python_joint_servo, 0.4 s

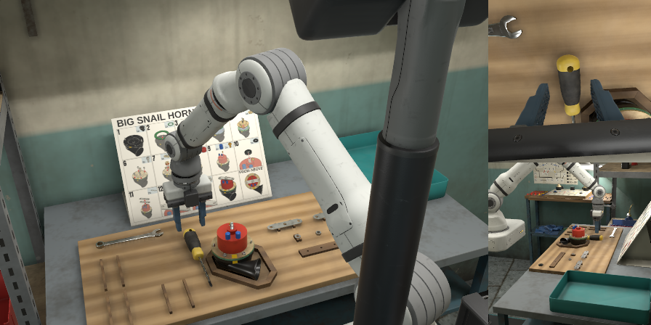R joints -20 43 91 0 46 -160, 614 203 945, -1 0 -100, 1 -100 0, 50. Torso joints 565. Base. Camera -400 420 1704, 82 -29 -50, -34 -94 -1
arm.servo_j([-0.351, 0.754, 1.596, 0.000, 0.799, -2.797])
arm.gripper.move(0.050)
torso.move(0.565)
base.move(0.000, 0.000, 0.000)

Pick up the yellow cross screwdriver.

arm.servo_j([-0.351, 0.824, 1.600, 0.000, 0.724, -2.797])
